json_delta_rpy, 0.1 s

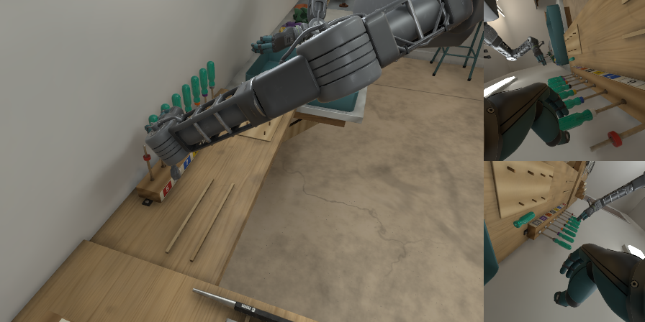R 302 -372 207, 84 -52 -17, 52 85 1, 37, tips 15 21 125, 23 73 125, 6 73 125, -10 41 66. L 653 95 184, 65 -65 -39, 70 71 0, 28, tips 6 -24 124, 21 -67 125, 7 -68 126, -10 -43 56. Base. Camera 532 822 667, -11 -75 -65, -99 14 0

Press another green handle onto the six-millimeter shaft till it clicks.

{"left": {"position": {"x": -6.5, "y": 3.6, "z": 5.8}, "grip": 0.57, "thumb": {"thumb_x": 1.4, "thumb_y": -3.1, "thumb_z": 0.8}, "index": {"index_x": 0.7, "index_y": 4.1, "index_z": 1.1}, "middle": {"middle_x": -1.0, "middle_y": 1.4, "middle_z": 0.8}, "ring": {"ring_x": 0.0, "ring_y": 0.2, "ring_z": 2.5}}}
